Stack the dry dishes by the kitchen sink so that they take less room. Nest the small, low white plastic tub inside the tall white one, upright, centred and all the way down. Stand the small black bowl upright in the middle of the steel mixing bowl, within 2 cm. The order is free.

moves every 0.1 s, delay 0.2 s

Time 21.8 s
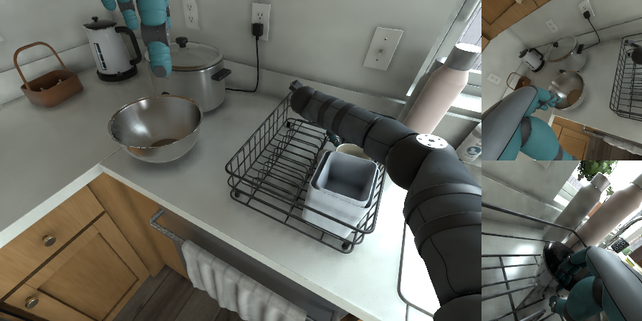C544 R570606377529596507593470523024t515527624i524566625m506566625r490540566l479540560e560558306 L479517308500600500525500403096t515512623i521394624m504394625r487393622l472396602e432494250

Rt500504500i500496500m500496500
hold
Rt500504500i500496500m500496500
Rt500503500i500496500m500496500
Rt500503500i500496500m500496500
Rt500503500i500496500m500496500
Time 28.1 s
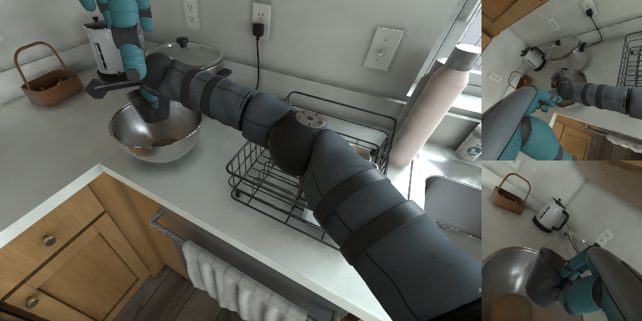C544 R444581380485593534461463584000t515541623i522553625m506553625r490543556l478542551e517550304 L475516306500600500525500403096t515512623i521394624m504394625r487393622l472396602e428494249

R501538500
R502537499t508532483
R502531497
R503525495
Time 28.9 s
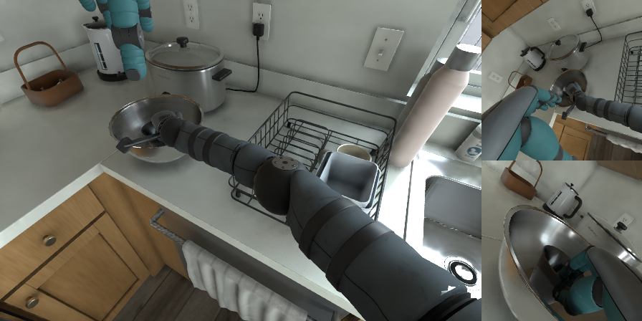C544 R444610380484593534461462584000t516540623i522553625m506552624r490543556l478542551e514564300 L475516306500600500525500403096t515512623i521394624m504394625r487393622l472396602e429494249

Rt506529486i497481491m499485491
Rt505524489i497484492m499488492l500500499
R502501498i498484492
Rt502512496i498493497m499494497l501500500
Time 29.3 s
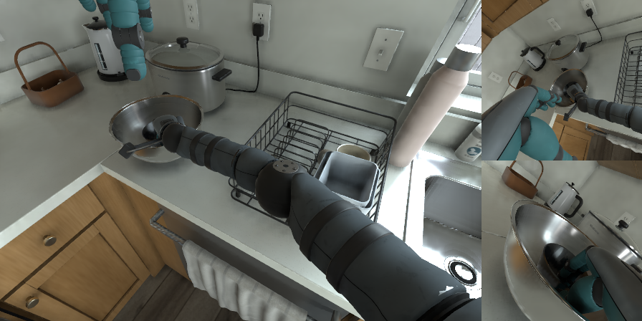C544 R445611380484593534461462584000t517539624i527552625m507551624r489543556l478542551e514565301 L474516307500600500525500403096t515512623i521394624m504394625r487393622l472396602e428494249

R501500496t499501500i494503501m498499500l500500501
R501499496t500500499i495504501m498500500
R502497497t501499499i498503500m499500499
R503488496t501499499i499502499m499501499e505491505
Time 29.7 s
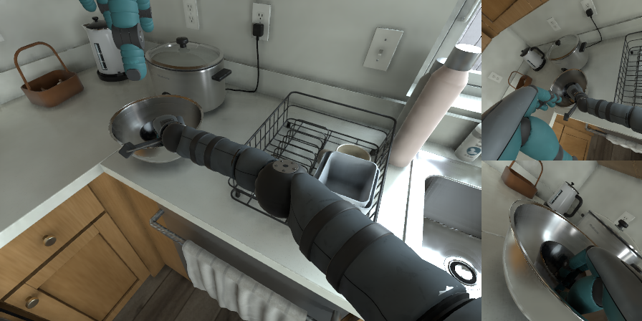C544 R444611380484593534461462584002t515537624i523554625m506553625r489543556l477542551e514565301 L474517307500600500525500403096t515512623i521394624m504394625r487393622l472396602e428494249

R504476494t501497500i499504500m500503499
R505464491t500490501i500510501m500511501r500498504l501499503
R506455490t499483501i501515501m500516501r500499504
R506452489t499481500i502518500m500519501r500499505l501498505
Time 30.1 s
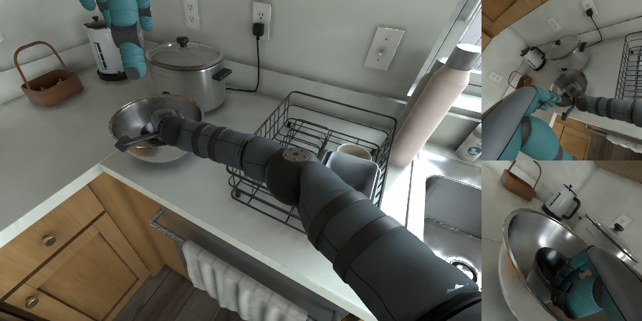C544 R445602378484593534461462584011t516533624i522559625m506558624r489543557l477541552e520559304 L475516306500600500525500403096t515512623i521394624m504394625r487393622l472396602e429494249

R505454489t500486500i501516500m500516500r500500502l500500503
R504459491r500500502l500500503
R503465493m500505500r500500502l501500502e503480500
R503473494t500499500
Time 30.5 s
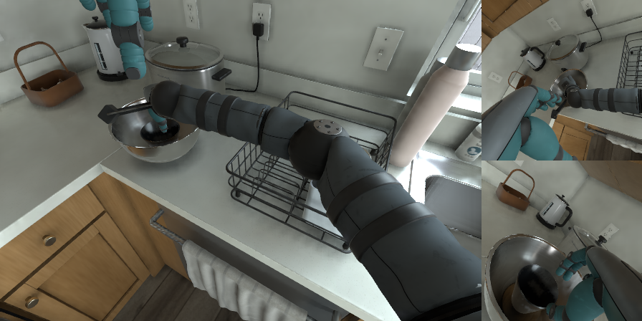C544 R447582374484593534461462584049t515514624i523579625m506578625r490542562l478540557e525550307 L475516306500600500525500403096t515512623i521394624m504394625r487393622l472396602e428494249

R503480495r500500502l501500501
R502488496l500500501
Rr500500502
Rr500499501l500499501
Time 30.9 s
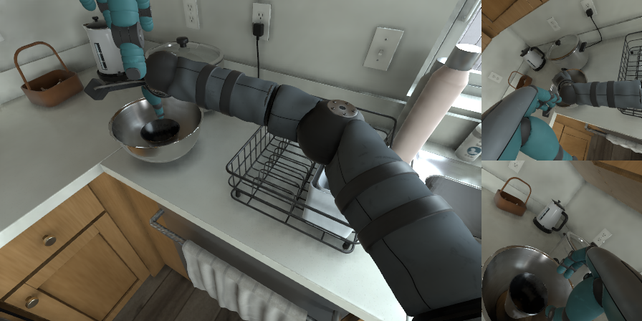C544 R448573373484593534461462584052t515513624i523580625m506580625r490542564l478540558e527544307 L474516306500600500525500403096t515512623i521394624m504394625r487393622l472396602e428494249

hold
Rr500499501
Rl501500500
hold
R500500498
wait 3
